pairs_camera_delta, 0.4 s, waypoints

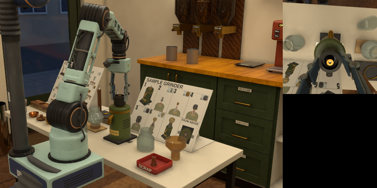R -104 10 1652, -1 97 26, -90 -12 41, 56. Base. Camera 656, 0 -97 -26

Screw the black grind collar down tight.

position x=+1 y=-1 z=+1 rotation rx=-0.5 ry=+49.2 rz=+13.3 grip=-7 | base forward=+0 left=+0 turn_left=+0.0
